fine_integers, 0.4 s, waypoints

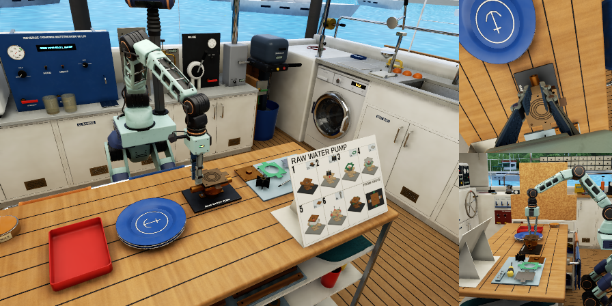R 574 79 113, 0 0 -100, -100 0 0, 23. Base. Camera 1418 -263 745, -75 43 -50, 47 88 5
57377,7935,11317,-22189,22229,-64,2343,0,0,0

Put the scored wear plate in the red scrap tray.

57355,7776,13420,-22101,22241,-31,0,1,20,0
